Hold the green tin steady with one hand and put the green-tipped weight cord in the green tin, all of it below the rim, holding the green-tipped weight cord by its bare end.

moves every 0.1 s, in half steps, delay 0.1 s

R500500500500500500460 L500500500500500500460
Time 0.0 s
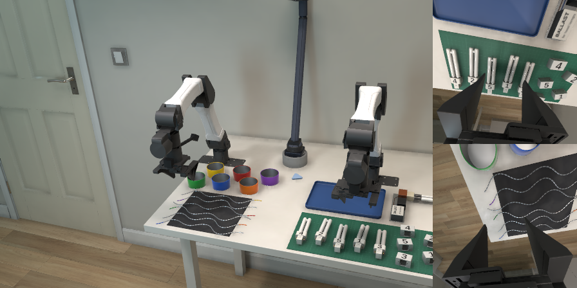C525 R453705615502600503592500461075 L589706557501600503592500461075

R500500500500516500460 L490502503500496500460
R500500500501542502460 L474504509501490502460
R500500500501572502479 L453506516503480500478
R498500501501598502500 L433510522504472499500
R500500503503610503500 L420512526506468500500
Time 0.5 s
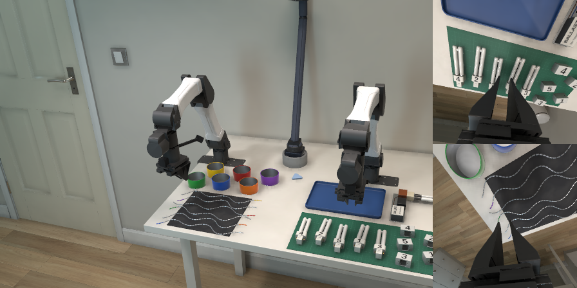C525 R453705614502600503566501425019 L581707559500600504596501472020

R501498502501616504500 L415512527504466502500
R500496500501616504500 L415512527504466502500
R500496500501614504500 L415510529506466500500
R497498500501606504500 L415510529506466500500
R498500501501596504500 L415512529506464500500
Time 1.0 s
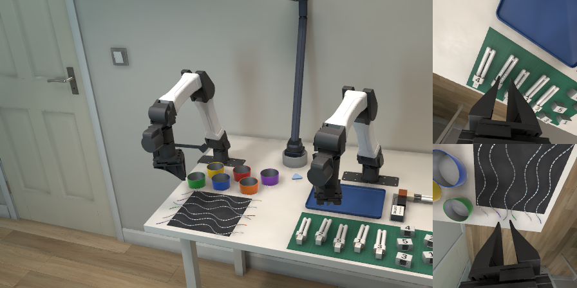C525 R453705614502600503475503403019 L561710566498600508600502501020

R499500508497570500500 L416512531506466500500
R501498523493544495500 L415512529506466500500
R503496541488528489500 L414510528503466500500
R508494559483526486500 L412510526503464500500
R510496568479530484500 L414510528504466502500
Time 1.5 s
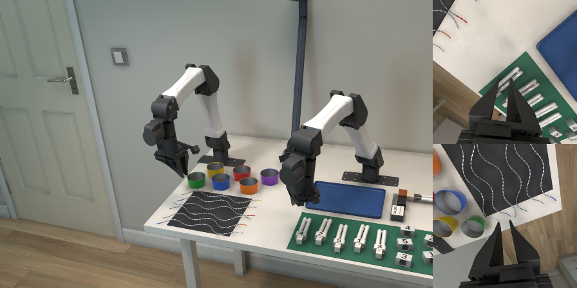C525 R453704622508600495439501421019 L540712573495599510595502531020

R509498570477532482500 L414512528506466500500
R510506568476532481500 L417520528506466500500
R510516565476530481500 L419530528504464502500
R510530559478530480500 L427542528506466500500
R510542552478530480500 L431550524506466500500
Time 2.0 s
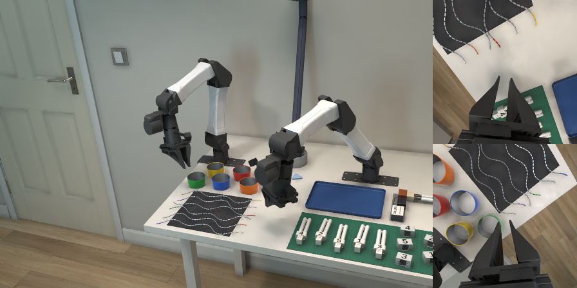C525 R455707637518594472419498441019 L521717580490599512582502557020

R510544544480528483500 L443552519506470500500
R508536535484522487500 L458544515503476500500
R505522522489512493500 L474530509503486500500
L487516506
L495508504502498499500
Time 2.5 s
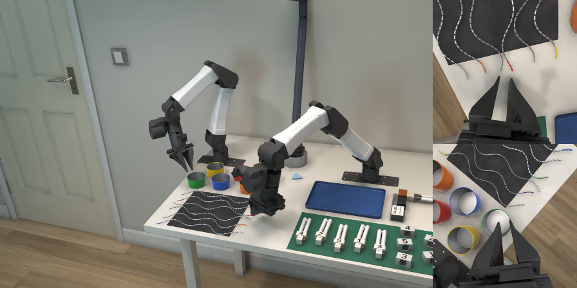C525 R456715645521589459411500455019 L511726582487598512571501571020

R503500500499500498500
hold
L500504503500500500497
R500502497 L491506505500500500496
R499508493 L479510510
R497516487 L471510509
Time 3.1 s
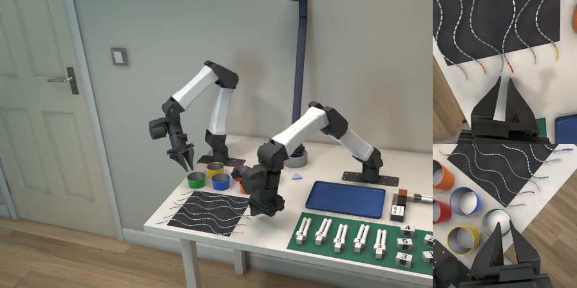C525 R456715644521589459411500455019 L510726583487598512570500571016

R496522483 L471510506
R496526483 L481512503
R498532488 L491516502
R502530493 L498524501
R503526497 L500532503
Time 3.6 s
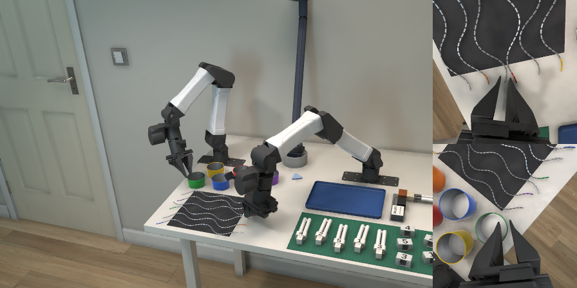C525 R455721641521589459411500455019 L506729584487598512570501571016

R502516499 L500532503
R502508499 L501522502
hold
R502502499499500498497 L501520502500500497497
R503502500499500498496 L501522502502500496496
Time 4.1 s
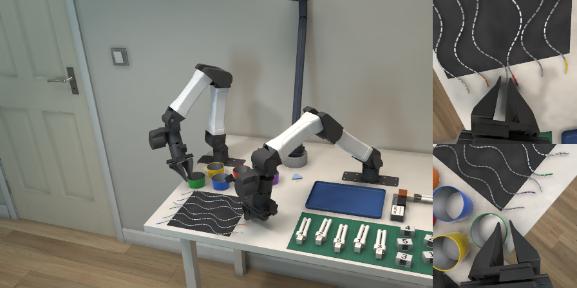C525 R455724641521588458411500455018 L506730584486598512570501571015

R504502499500500500497 L500520503500500497497
hold
R500500500500500500497 L499520498499500498497
hold
R502500499500500500497 L497520500499500498497
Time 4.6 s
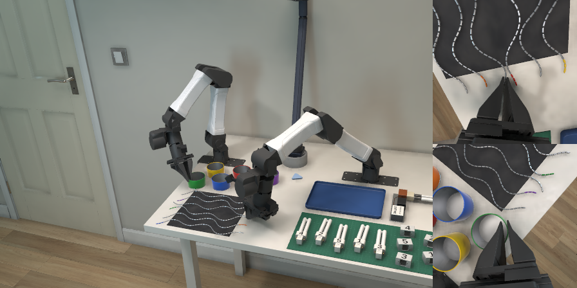C525 R455724641521588458411500455010 L506731584487598512571500571005

hold
hold
R500500500 L499520498
hold
L500520500500500497500
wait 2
L500506500
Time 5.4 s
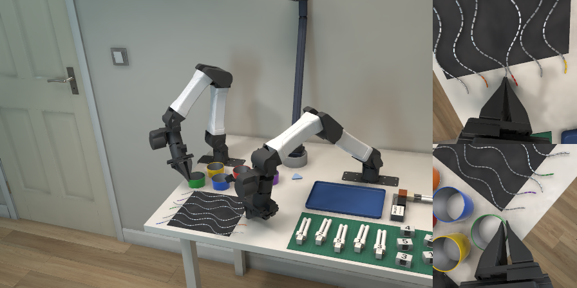C525 R456724641521588458411500455006 L506731584486598512571501571001

L502482499
L503460497
L505442493
L506450495
L506474495
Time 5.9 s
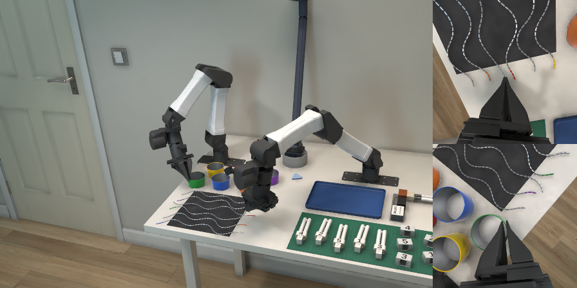C525 R456724641521588458411500455006 L506720583487598513571500571001

hold
hold
L500496494
L496488495495500507500
L493480498493502514500
L493468498490502519500
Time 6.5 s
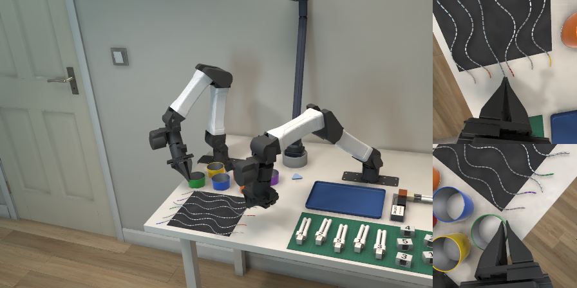C525 R456724641521588458411500455006 L506719583485598512571503570001

L488458502488504523500
L481442505486506527500
L475432508485508528500
L471422512484510531500
L468412514484510531500
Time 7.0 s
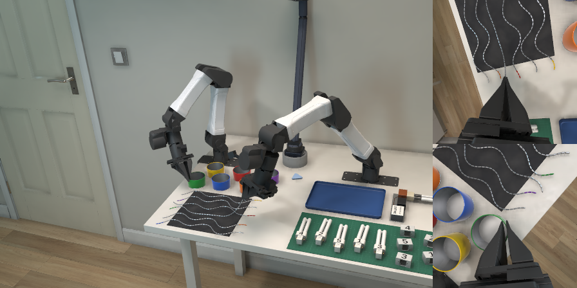C525 R456724641521588458411500455006 L502707584465594502571525566001

L464400517483512533500
L461392519481512534500
L457382520480512535500
L456378519480512535500
L457376520479512534500
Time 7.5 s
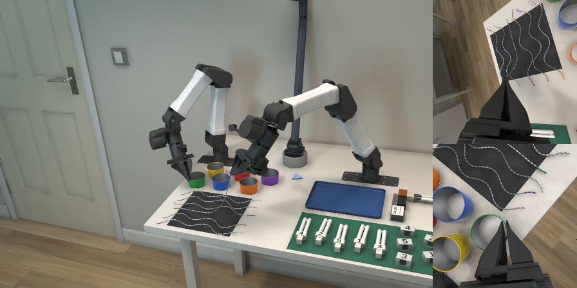C525 R456724641521588458411500455006 L492683588441580493566553554001

L458378522480512532500
L460378523480512532500
L461388525482510531500
L462404532482512528500
L462420539483512527500
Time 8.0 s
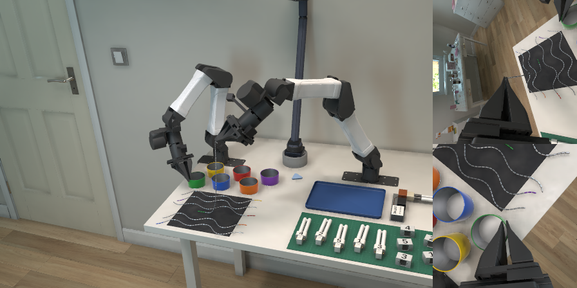C525 R456724641521588458411500455006 L482655593421560488552576538001

L465432545482512525500
L464438551482514525500
L465442561483516527500
L466452568486516527500
L470464580486516527500
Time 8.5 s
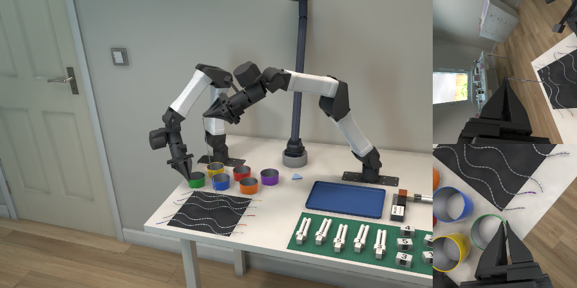C525 R456724641521588458411500455006 L474640605409540491538590521001

L475470586485516526500
L480472592486516524500
L482470594488516526500
L484474589489516525500
L483478579491514523500
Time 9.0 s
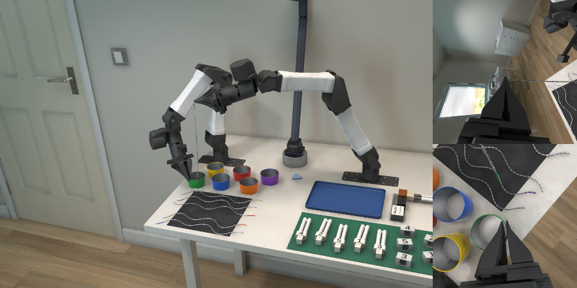C525 R456724641521588458411500455006 L468635627402521501521597507000

L484480568493512519500
L488484560494510518500
L488488551494508515500
L488496544496506511500
L490498535496504508500
